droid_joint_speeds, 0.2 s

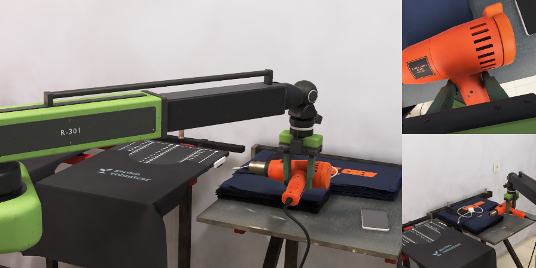R joints -14 345 1 -89 -28, 891 221 947, 1 2 -100, 68 -73 -1, 53. Torso joints 703. Camera -9 -1321 1558, 35 90 -26, 93 -36 2

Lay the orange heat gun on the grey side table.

[0.14, 0.048, 0.00, 0.00, -0.14, 0.61, 0.000]
